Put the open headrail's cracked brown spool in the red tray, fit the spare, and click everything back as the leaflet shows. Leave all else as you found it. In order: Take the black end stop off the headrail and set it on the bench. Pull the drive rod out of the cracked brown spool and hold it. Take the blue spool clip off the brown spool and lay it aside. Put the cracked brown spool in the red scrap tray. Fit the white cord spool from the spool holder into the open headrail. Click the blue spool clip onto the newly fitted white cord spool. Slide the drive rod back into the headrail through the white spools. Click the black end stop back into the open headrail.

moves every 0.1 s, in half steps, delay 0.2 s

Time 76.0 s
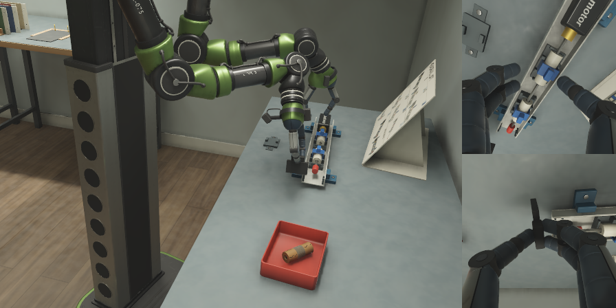C528 R557644515521597486524509597006t500488644i512511646m488511646e472584503 L577638580500600500599500514044t500531645i512470647m488470647e474592583

R546518525492500498500
R523514513
hold
hold
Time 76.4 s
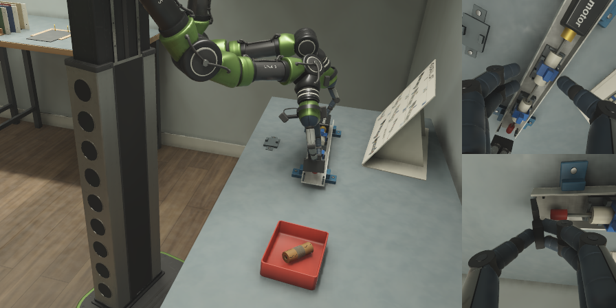C528 R566646520521595479524516596006t500488644i512511646m488511646e484576510 L577638580500600500599500514044t500531645i512470647m488470647e474592584

hold
hold
R498506499
R498512499503500499500
R497512501
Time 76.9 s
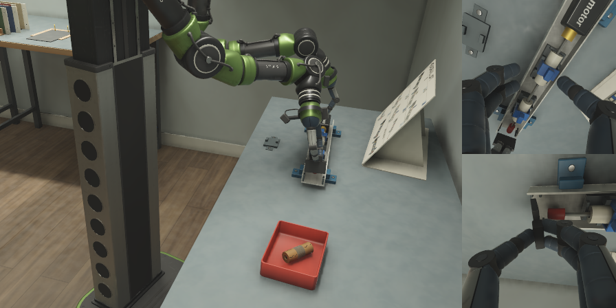C528 R567647520521595479524516596006t500488644i512511646m488511646e484576511 L577638580500600500599500514044t500531645i512470647m488470647e474592583

R497508501503500504500
R498504499503502508500
R501502498504502511500
R502502501502502510500
